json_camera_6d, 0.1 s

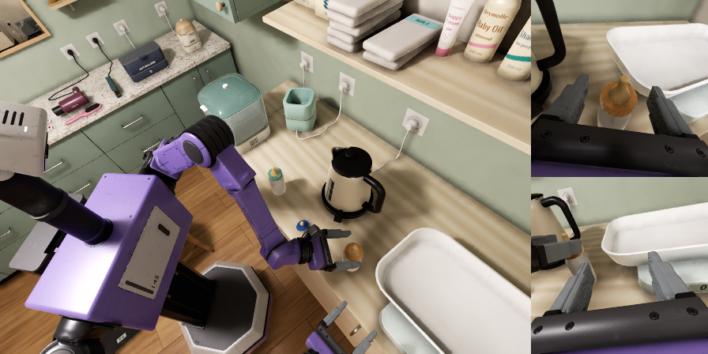R 216 342 622, 77 -50 40, 63 56 -53, 72. L 235 201 730, 98 3 21, 10 81 -58, 78. Camera 878, -18 -57 -81
{"right": {"position": [0.216, 0.342, 0.622], "rotation": [-0.045, -0.664, -0.746, 0.635, 0.558, -0.534], "gripper": 0.072}, "left": {"position": [0.235, 0.201, 0.730], "rotation": [0.186, -0.590, -0.786, 0.101, 0.807, -0.582], "gripper": 0.078}}

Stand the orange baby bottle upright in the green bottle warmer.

{"right": {"position": [0.217, 0.343, 0.623], "rotation": [-0.042, -0.663, -0.747, 0.636, 0.559, -0.532], "gripper": 0.072}, "left": {"position": [0.252, 0.222, 0.758], "rotation": [0.024, -0.587, -0.809, 0.092, 0.807, -0.583], "gripper": 0.078}}
